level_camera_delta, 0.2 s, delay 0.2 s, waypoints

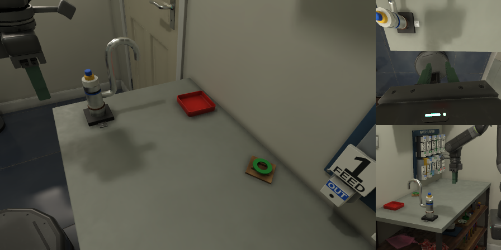R -282 260 386, 0 100 -1, 59 -1 -81, 34. Base. Camera 481, 5 66 75, 100 -7 0

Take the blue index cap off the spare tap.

R506507599501500500500
